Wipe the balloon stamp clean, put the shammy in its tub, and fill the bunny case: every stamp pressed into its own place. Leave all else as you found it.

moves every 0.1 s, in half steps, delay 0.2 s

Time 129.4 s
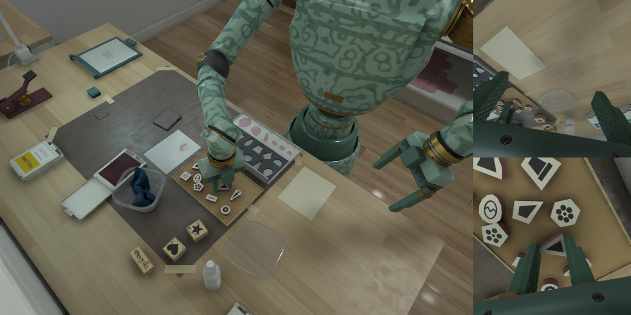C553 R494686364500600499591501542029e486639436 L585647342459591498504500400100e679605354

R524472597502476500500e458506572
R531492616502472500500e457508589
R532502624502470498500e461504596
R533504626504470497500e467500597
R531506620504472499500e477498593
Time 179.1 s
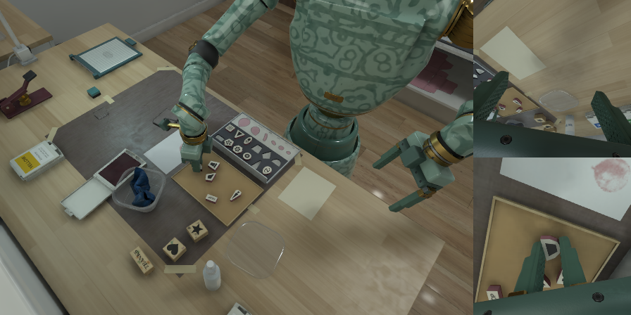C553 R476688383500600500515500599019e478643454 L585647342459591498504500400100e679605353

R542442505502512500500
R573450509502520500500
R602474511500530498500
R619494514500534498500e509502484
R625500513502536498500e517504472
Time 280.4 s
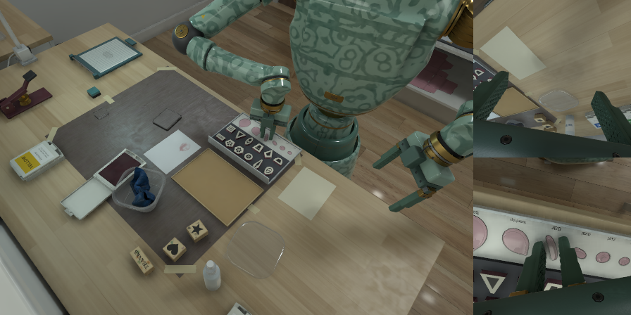C553 R528689413500600500596500472017e468628453 L585647342459591498504500400100e679605354

R500500500500500500497
hold
R500500500500500500500
hold
hold
hold
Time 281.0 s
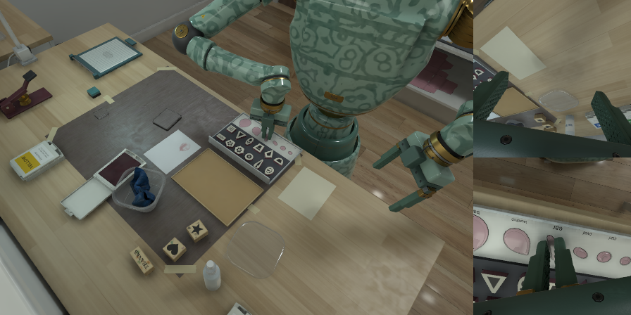C553 R528689413500600500596500472008e468628453 L585647342459591498504500400100e679605354

hold
hold
hold
R500500502500500500506
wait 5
R500498500
R500494500
R500488500
R500486500
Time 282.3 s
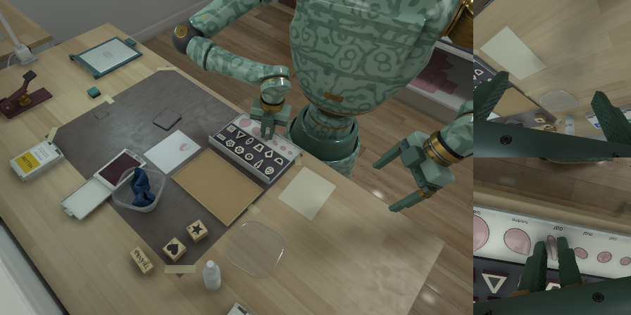C553 R528689414500600500596500472014e468628453 L585647342459591498504500400100e679605354

R500488502
hold
hold
hold
R501498496500500500486
R501498494
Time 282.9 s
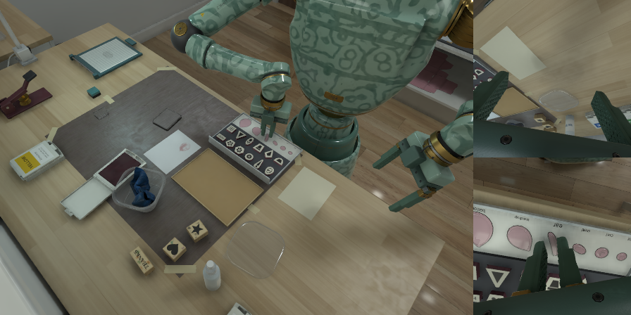C553 R528687414500600500596500472014e467627453 L585647342459591498504500400100e679605354

hold
R502500500
R502506500
R500510500
R500510502
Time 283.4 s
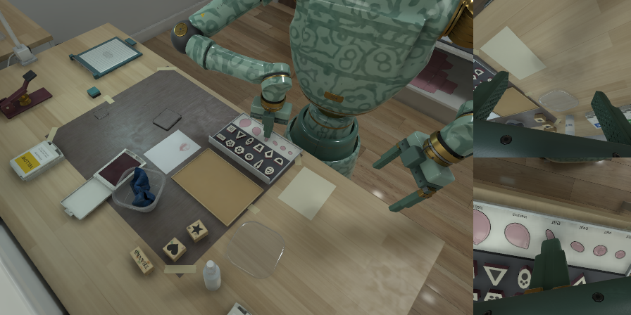C553 R528687413500600500596500472000e468627452 L585647342459591498504500400100e679605354

R500508502
hold
R500504500
hold
hold
R500496500
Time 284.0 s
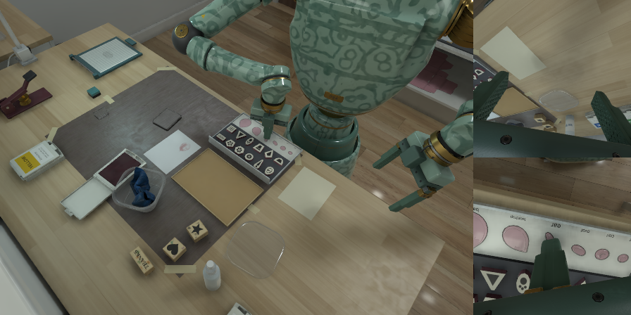C553 R528688413500600500596500472000e468628452 L585647342459591498504500400100e679605354

R500490500
R500490500
hold
R500498502
hold
R500498502500500500514
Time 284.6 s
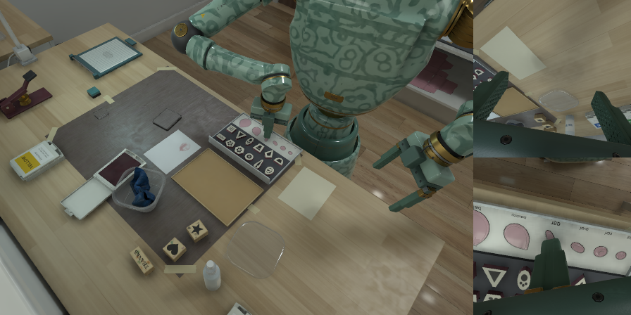C553 R528687413500600500596500472000e468627452 L585647342459591498504500400100e679605354

R501500504
R503500504
R503502504
R500506502
R500510502
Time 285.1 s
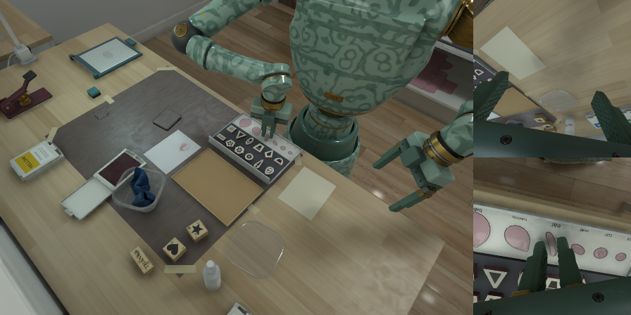C553 R529687413500600500596500472014e468627452 L585647342459591498504500400100e679605354

R500510502
hold
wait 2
R498500500
R496500501
R496498501
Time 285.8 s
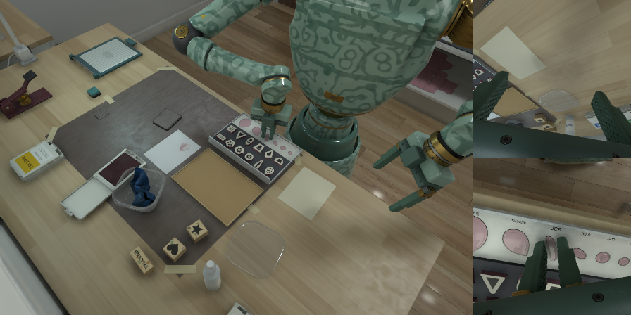C553 R529689414500600500596500472014e468628453 L585647342459591498504500400100e679605354

hold
R498500500
R498500502
R498500502
hold
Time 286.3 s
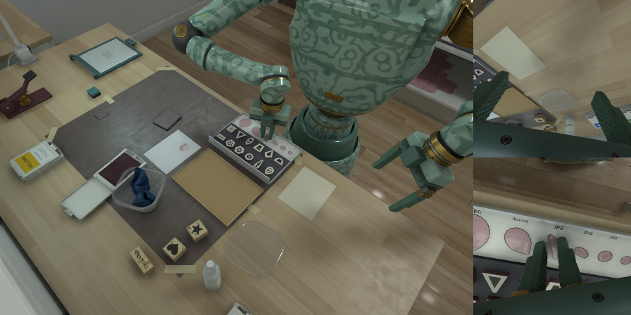C553 R528689414500600500596500471014e468628454 L585647342459591498504500400100e679605354

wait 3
R502498500
R504496499
R500488502
R494484509500502500500
R478488521500506500500
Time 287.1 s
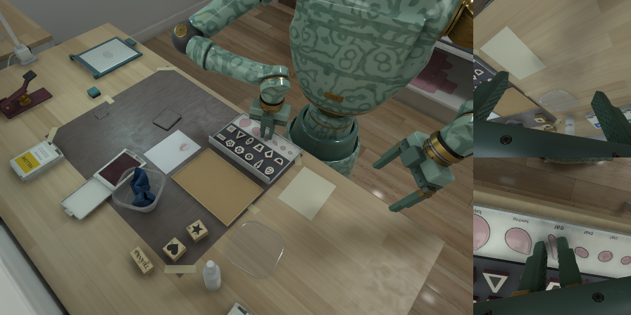C553 R528689414500600500596500472014e468628453 L585647342459591498504500400100e679605354

R466494532500510500500
R459498539500510500500
R457500540500510500500
R459500537500512500500
R461500537500512500500
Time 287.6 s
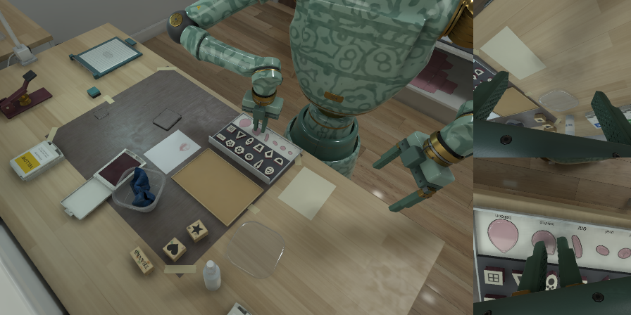C553 R521686420500600500594500466014e463624462 L585647342459591498504500400100e679605354

R467500529500508500500
R478500521500506500500
R488500511
hold
hold
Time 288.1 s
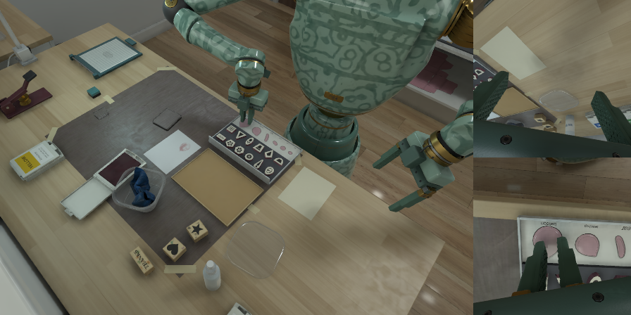C553 R511687428500600499591500457014e460618478 L585647342459591498504500400100e679605354

hold
R500498502500500500486
hold
hold
R500500500
hold
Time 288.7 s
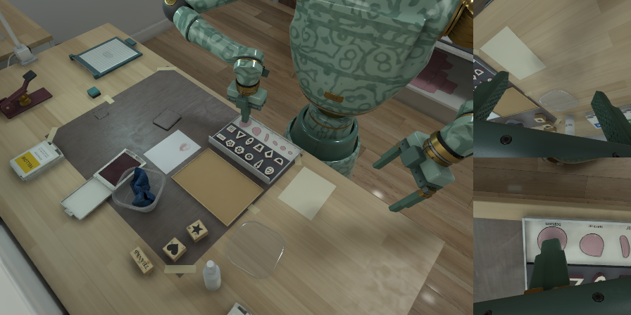C553 R511687429500600500590500457000e460618478 L585647342459591498504500400100e679605354

hold
R500502500
R500508500
R500512502
R500510502
R500506500
hold
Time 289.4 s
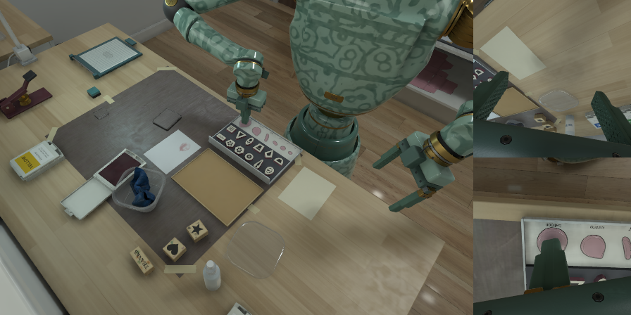C553 R511688428500600500590500457000e460619478 L585647342459591498504500400100e679605354

hold
hold
R500496500
R500488500
hold
hold
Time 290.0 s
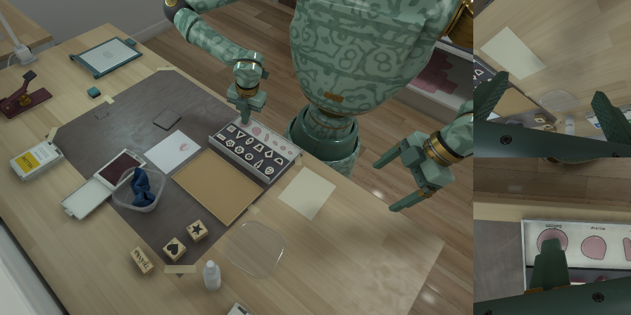C553 R511688429500600500590500457000e460619478 L585647342459591498504500400100e679605354

R500498502
hold
R500496500500500500540
R502484500500500500540
R504466497502500500540
R512438487506504499540
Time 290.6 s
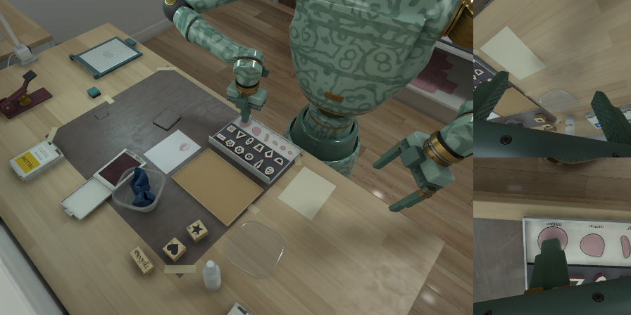C553 R511686429500600500590500457021e459618478 L585647342459591498504500400100e679605353

R522414477509510496540
R531402465513516493535
R540398457514518491500
R540402455516518490500
R536410460514516491500
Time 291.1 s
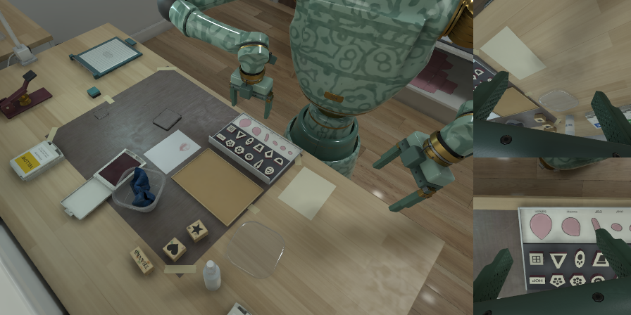C553 R515669424503600505587500451110e458611467 L585647342459591498504500400100e679605353

R528432470511512492500
R519458482507508494500
R509480492
hold
hold
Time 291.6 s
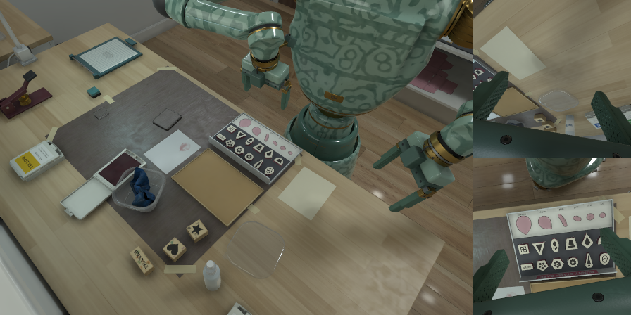C553 R524648414511598515580500441110e460598450 L585647342459591498504500400100e679605353

hold
hold
hold
hold
hold
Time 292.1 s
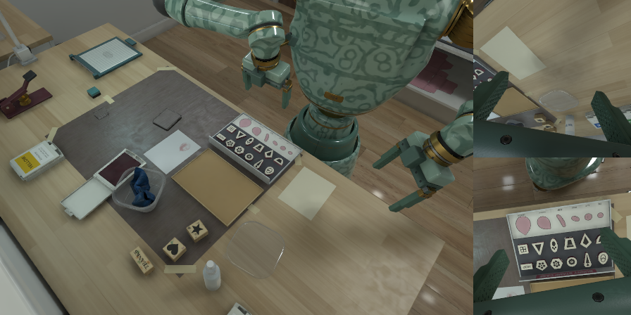C553 R524648414512598516580500440110e460598449 L585647342459591498504500400100e679605354

hold
hold
hold
hold
hold
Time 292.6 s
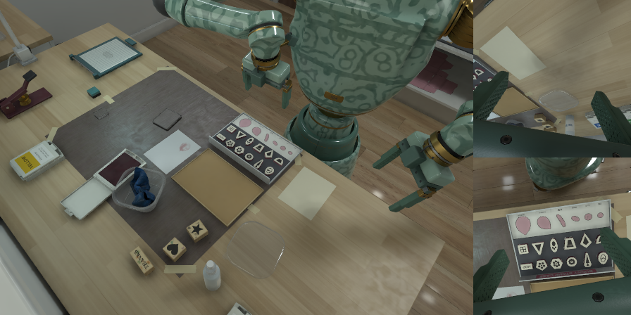C553 R524648414512598516580500440110e460598449 L585647342459591498504500400100e679605354

done
